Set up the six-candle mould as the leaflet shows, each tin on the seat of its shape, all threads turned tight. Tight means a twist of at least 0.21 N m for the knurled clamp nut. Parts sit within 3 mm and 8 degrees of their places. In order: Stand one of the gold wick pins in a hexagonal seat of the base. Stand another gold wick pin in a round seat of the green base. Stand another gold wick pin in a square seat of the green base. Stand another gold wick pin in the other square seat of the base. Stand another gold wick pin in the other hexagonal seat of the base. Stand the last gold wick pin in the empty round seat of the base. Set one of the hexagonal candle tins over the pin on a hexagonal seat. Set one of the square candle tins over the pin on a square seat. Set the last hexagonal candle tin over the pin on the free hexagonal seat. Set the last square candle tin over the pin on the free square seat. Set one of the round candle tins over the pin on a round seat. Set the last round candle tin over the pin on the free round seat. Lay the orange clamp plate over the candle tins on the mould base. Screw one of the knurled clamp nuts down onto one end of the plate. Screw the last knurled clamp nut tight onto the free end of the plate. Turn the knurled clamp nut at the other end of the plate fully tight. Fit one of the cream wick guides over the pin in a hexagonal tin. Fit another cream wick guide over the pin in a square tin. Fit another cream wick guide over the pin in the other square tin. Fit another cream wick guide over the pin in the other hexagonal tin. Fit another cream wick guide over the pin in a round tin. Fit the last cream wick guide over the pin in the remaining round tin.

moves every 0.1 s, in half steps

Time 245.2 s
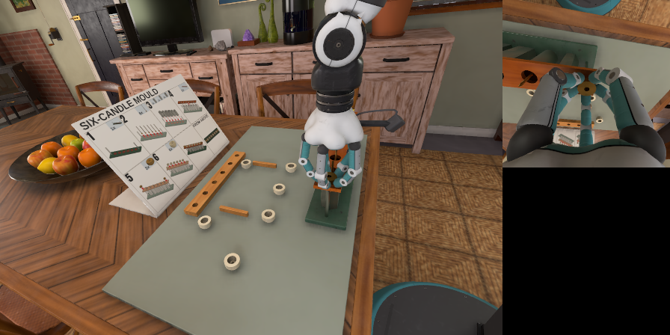C534 R528575355500600500404500474023t500481646i519494646m512516646r488516646l482493646e572422343

R501500503500604500500
R499502502500604500500
R499500502500604500500
R501500503500604500500r517480483l526509482
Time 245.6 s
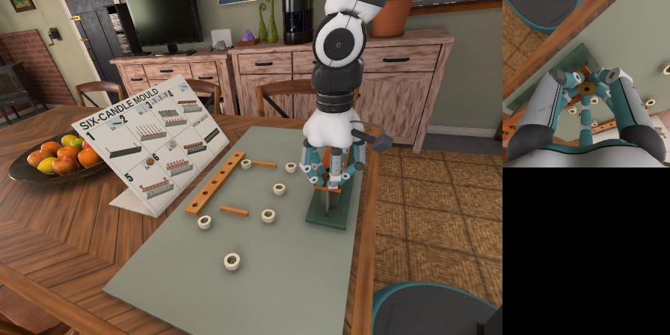C534 R528575355500600500413501549023t500481646i519494646m512516646r488516646l483493646e572422343

R501502503500604500500
R501500503502596501500
R501500503502572501500
R501500503499550502500
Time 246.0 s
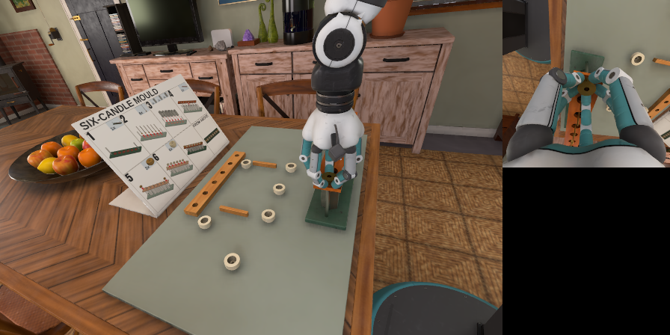C534 R528575354501600500463500593023t500481646i519494646m513516646r488516646l482494646e572422343

R500500504499542502500
R500500504500540500500
R501500503502538501500
R501500503502538501500
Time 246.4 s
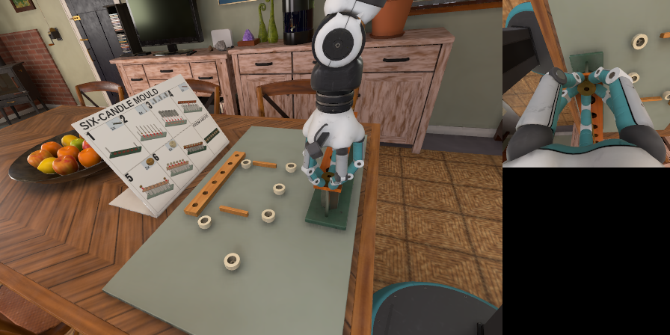C534 R527575354501600499490501599023t500481646i519494646m513516646r488516646l482494646e572422343

R502500505500540500500
R502500505500540500500
R503500504500538500500
R503500504502538501500
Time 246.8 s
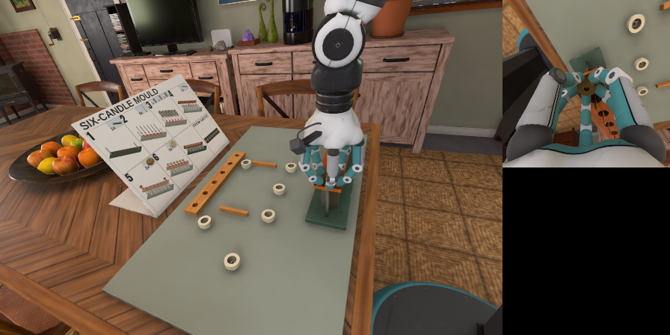C534 R527575354500600500519500598023t500481646i519494646m513516646r488516646l482493646e572422343

R503500504502540501500
R503500504500540500500m482479483r517480484
R503500504500540500500
R503500504500538500500
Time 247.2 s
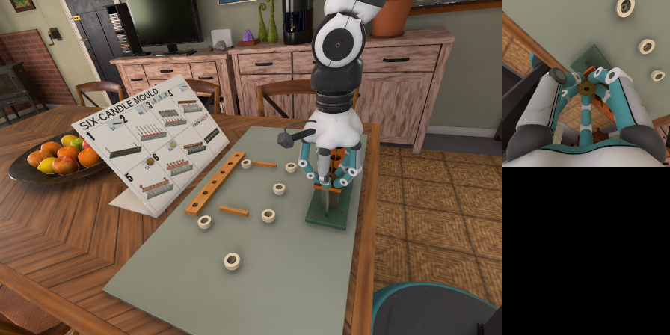C534 R527575354500600500551500586023t500481646i518494646m513516646r488516646l482494646e572422343

R503500504500538500500
R503500504500540500500
R503500504502540501500
R503500504502540501500m479481483r515478484l528505482
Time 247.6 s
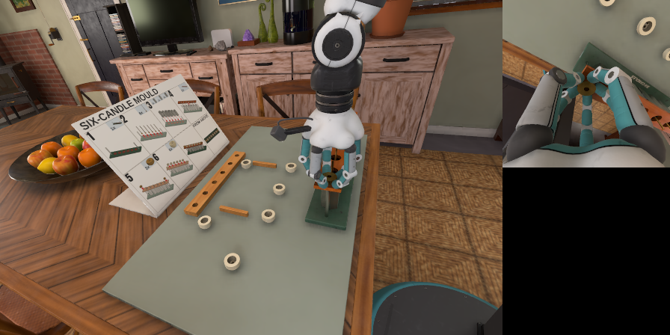C534 R527575354500600500574500567023t500481646i517492645m514514646r490518646l481496646e572422343

R503500504500540500500
R503500504500540500500i476512483m478483483r513477484l529502482
R503500504500538500500
R503500504500538500500
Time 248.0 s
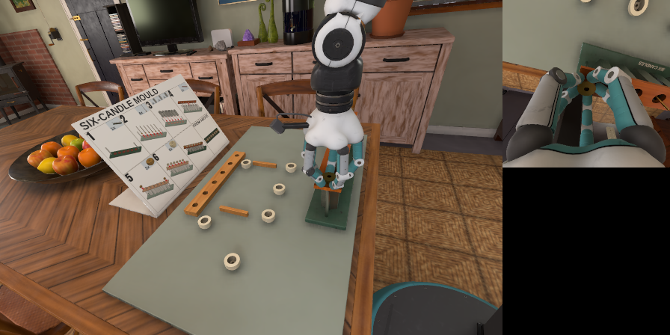C534 R527575355500600499590500543023t500481646i517492645m514514646r490517646l481496646e572422343

R503500504500540500500i477513484m477483483r512477485l529501482
R503500504502542501500
R504500502502540501500
R504500502500536500500i478513484m477483483r512476484l530500482
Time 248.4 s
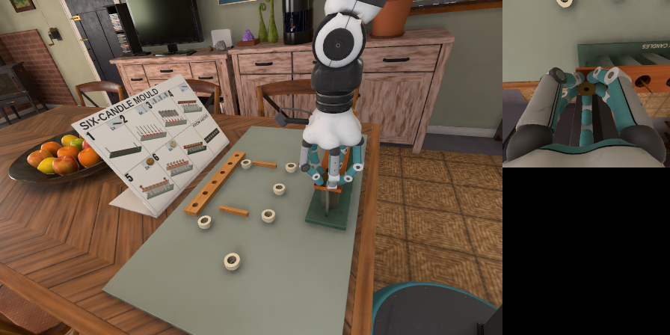C534 R527575355500600500599500515023t500481646i517492645m514514646r490517646l481496647e572422343

R504500502500526500500
R503502499500494500500
Ri478514484m476484483l530500481
hold
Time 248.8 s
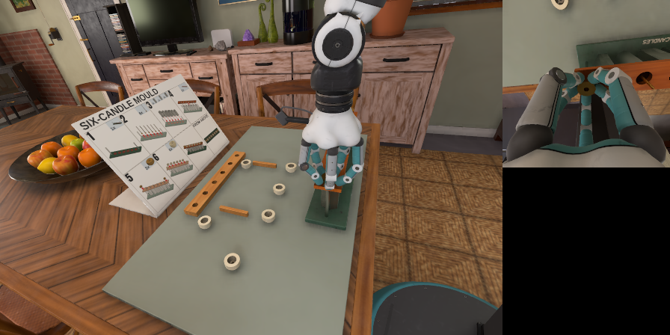C534 R527575355500600499599500511023t500481646i518494645m512516646r488517646l481494647e572422343

hold
hold
hold
hold
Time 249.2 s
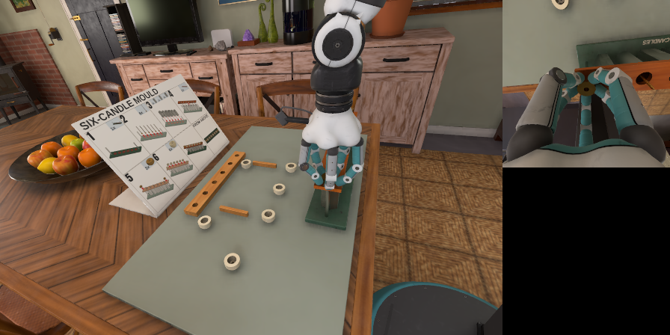C534 R527575355500600499599500511023t500481646i518494645m512516646r488517646l482494647e572422343

R504500500500518500500
R504500500500532500500
R504500500500528500500
R504500500500516500500
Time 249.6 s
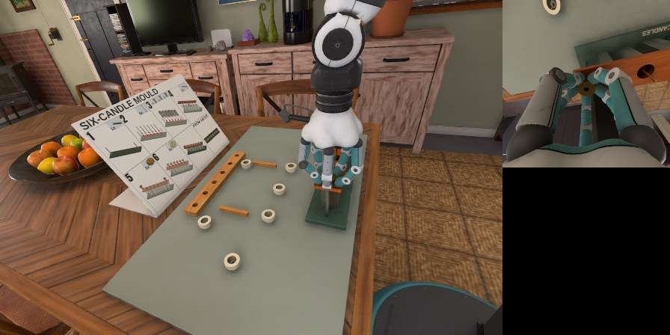C534 R527575355500600499600500496023t500481646i518494645m513516646r488517646l481494647e572422343

R503500499500508500500
hold
hold
Rl530500481
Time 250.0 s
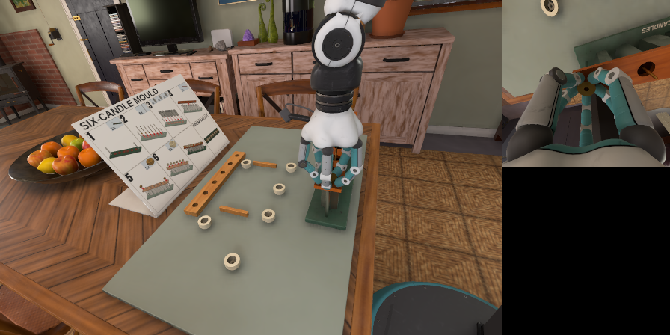C534 R527575355500600499600500494023t500481646i518494645m513516646r488517646l481494647e572422343

Rt500512493i486508491m485489490r508485491l519502489
R504498500t500502499i497502499m497498499r501497499l504500499
Rt500499500i501500500m500501500r499500500l500499500
R503498499m500501500l500499500
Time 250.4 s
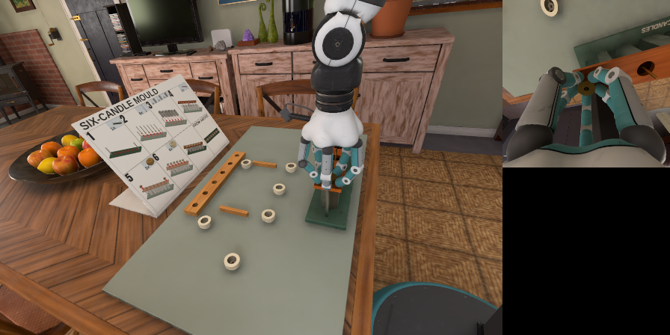C534 R527575355500600499600500493026t500480647i519492646m514516647r488518647l480494648e572422343

Rt500500499r500500499l500499499
Rt500500499i500501499m499501499r500501499l500499499
Rt500497499i503500499m501503499r498503499l497498499
Rt500496500i504500499m501504499r497504500l496498500
Rt500497500m502504500r498502501
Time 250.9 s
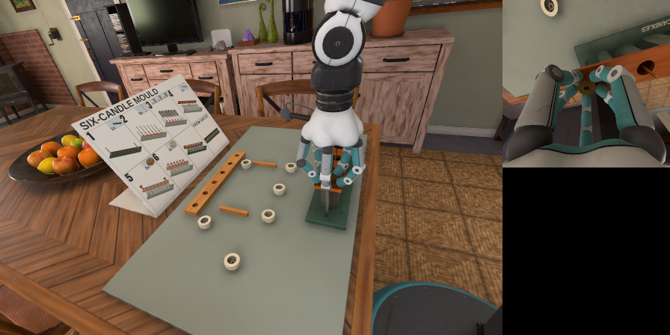C534 R527574355500600499600500493031t500477646i521492645m515518646r487520646l478493647e572422343

Rt500498500i502500500m500502500
Rt500499500i501500501m500500501l499500500
R504490502500498500500
R504460505500494500500
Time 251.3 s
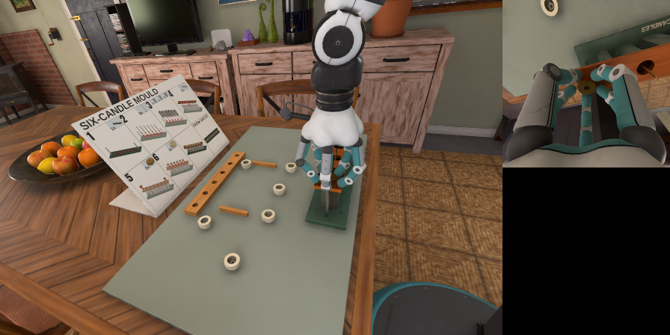C534 R527573355500600499600500493036t500475646i524492646m516521647r485521647l475492647e573422343

R508436514501480503500i500500501m499500500
R516434529500452500500
R522450544500428500500
R522472551500418500500
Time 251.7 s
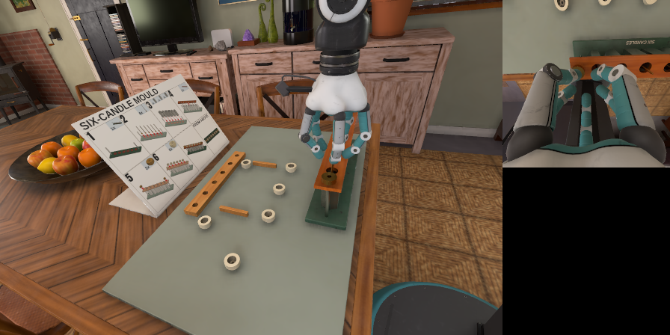C534 R529561359499600500598501519036t500474646i524492647m515521647r485521647l475492647e586416342

R525490550501416498500
R524500552501416498500
R524504552500414500500
R524506552500414500500
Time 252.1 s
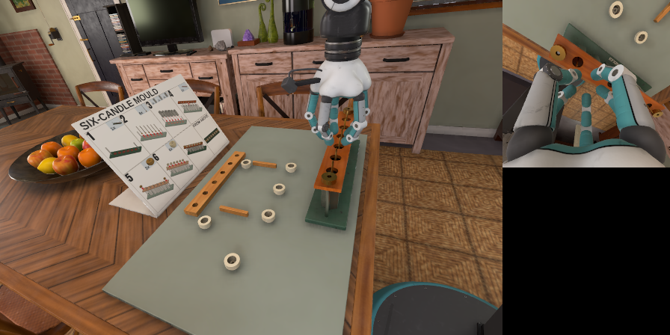C534 R534559372500600499562501578036t500474646i524492647m515521647r485521647l475492647e588415345

R525506550500414500500
R525506550500414500500
R524504552502414501500
R524504552502414501500
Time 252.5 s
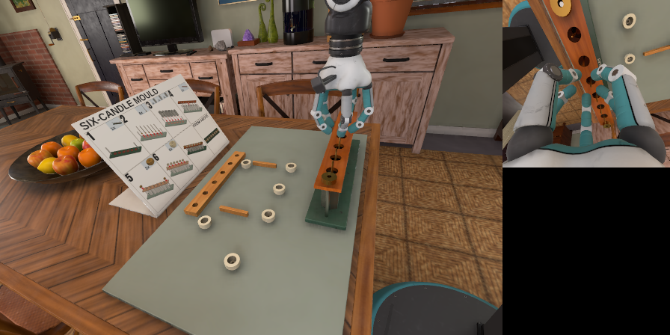C534 R539560383500600499503501600036t500474646i524492647m515521647r485521647l475492647e589416350

R525506550502414501500
R525506550501416498500
R525504550501416498500
R524504552500414500500
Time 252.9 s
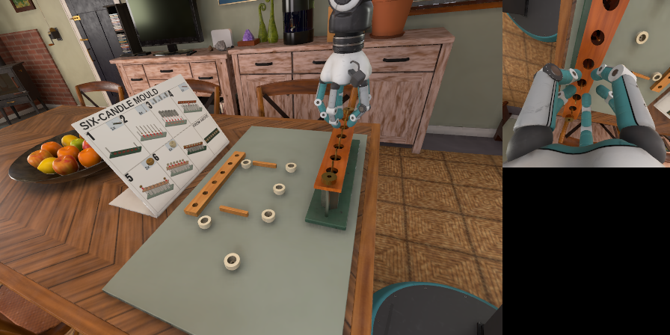C534 R544561392501600499449501586036t500474646i524492647m515521647r485521647l475492647e589417355

R524506552502414501500
R525506550502414501500
R525504550500414500500
R525504550500414500500
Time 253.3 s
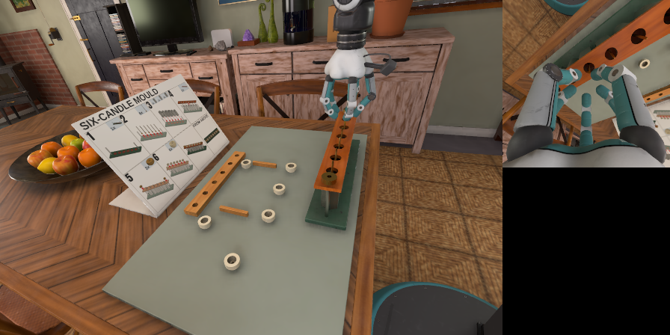C534 R549561405500600500405500530036t500474646i524492647m515521647r485521647l475492647e590418360

R525506550502414501500
R524506552502416501500
R525506550501416498500
R523506549501414498500
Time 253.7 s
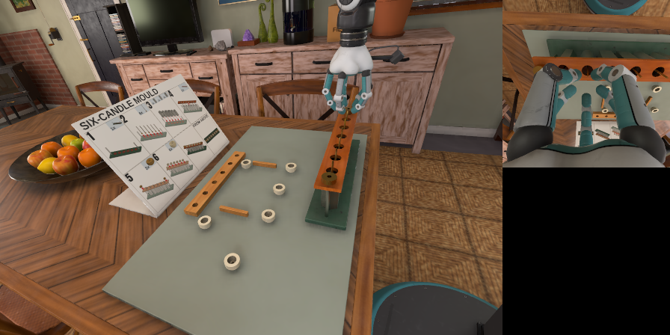C534 R553562415500600500403500475036t500474646i524492647m515521647r485521647l475492647e591421366

R523504549502414501500
R525504550502414501500
R525504550500414500500
R523506549500414500500
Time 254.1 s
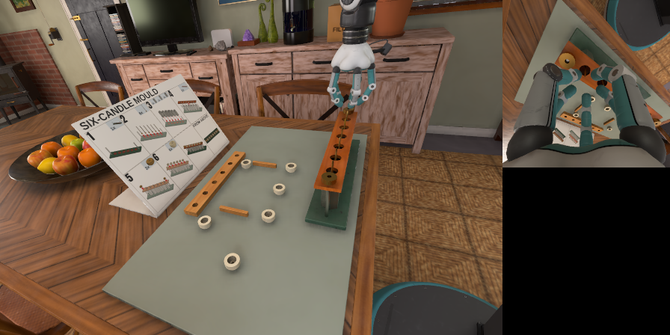C534 R559563427500600499444499417036t500474646i524492647m515521647r485521647l475492647e592423372

R522506547502420501500
R520506538503434499500
R512506527501454498500
R507504513500478500500
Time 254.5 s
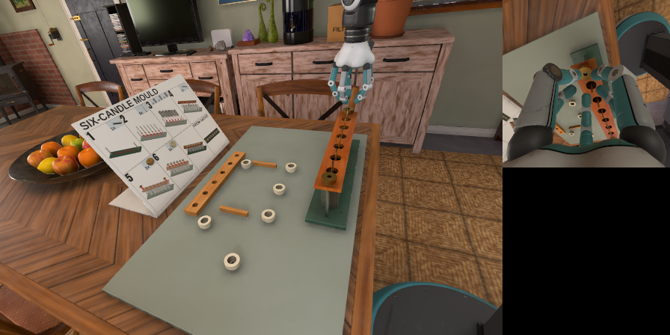C534 R562564436500600500490500400036t500474646i524492647m515521647r485521647l475492647e593426377

hold
hold
hold
R501502498
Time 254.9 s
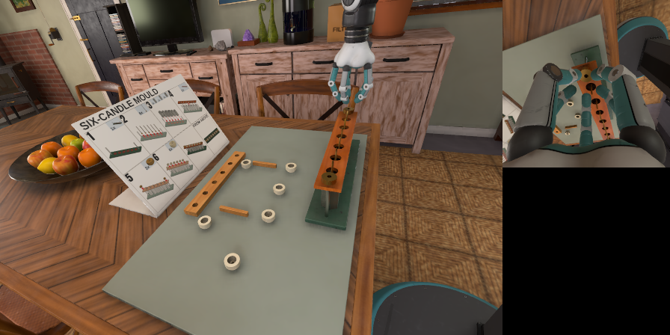C534 R563564436500600500493500400036t500474646i524492647m515521647r485521647l475492647e593426377

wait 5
R499500497
hold
R501502498
hold
hold
